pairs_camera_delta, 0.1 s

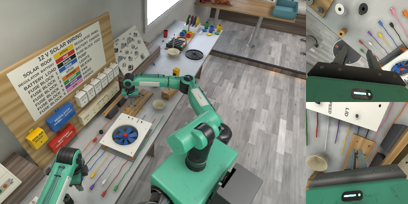R -156 7 1458, -1 71 70, -100 3 -4, 8. L -321 358 924, -1 72 70, -11 -69 71, 56. Base. Camera 1160, 1 -71 -70

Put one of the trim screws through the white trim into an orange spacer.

R: position x=-15 y=+3 z=-39 rotation rx=+0.0 ry=-3.5 rz=-3.5 grip=-7 | L: position x=+0 y=+0 z=+0 | base forward=+0 left=+0 turn_left=+0.0
